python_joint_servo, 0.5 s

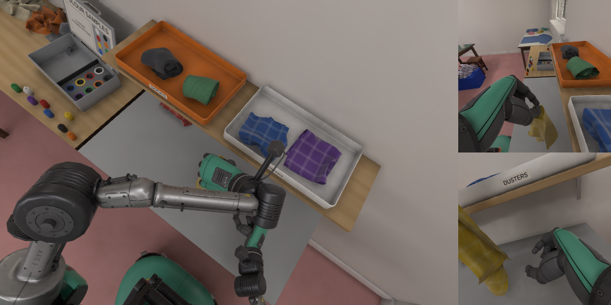R joints 40 44 -46 130 15 -58 108, 511 -20 200, 32 76 -57, 93 -35 7, 16, tips 15 25 124, 15 68 125, 6 43 74, -10 40 66, -22 39 59. L joints 145 5 -121 79 102 -116 169, 532 108 399, 47 26 -85, 33 -94 -10, 0, tips 15 -40 123, 16 -55 124, 7 -45 63, -10 -43 56, -22 -42 51. Torso joints 221. Base. Camera 322 3 978, 38 15 -91, 58 -81 11
right.servo_j([0.697, 0.772, -0.806, 2.268, 0.262, -1.007, 1.882])
right.gripper.move(0.016)
right.move_thumb(0.015, 0.025, 0.124)
right.move_index(0.015, 0.068, 0.125)
right.move_middle(0.006, 0.043, 0.074)
right.move_ring(-0.010, 0.040, 0.066)
right.move_little(-0.022, 0.039, 0.059)
left.servo_j([2.535, 0.080, -2.118, 1.385, 1.779, -2.018, 2.954])
left.gripper.move(0.000)
left.move_thumb(0.015, -0.040, 0.123)
left.move_index(0.016, -0.055, 0.124)
left.move_middle(0.007, -0.045, 0.063)
left.move_ring(-0.010, -0.043, 0.056)
left.move_little(-0.022, -0.042, 0.051)
torso.move(0.221)
base.move(0.000, 0.000, 0.000)

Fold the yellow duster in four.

right.servo_j([0.611, 0.442, -0.875, 2.166, -0.213, -1.182, 2.138])
right.move_thumb(0.014, 0.025, 0.124)
right.move_middle(0.006, 0.044, 0.075)
right.move_little(-0.021, 0.039, 0.060)
left.servo_j([2.533, 0.079, -2.118, 1.385, 1.779, -2.018, 2.955])
left.move_thumb(0.019, -0.063, 0.112)
left.move_index(0.021, -0.030, 0.112)
left.move_ring(-0.010, -0.043, 0.057)
left.move_little(-0.021, -0.042, 0.052)
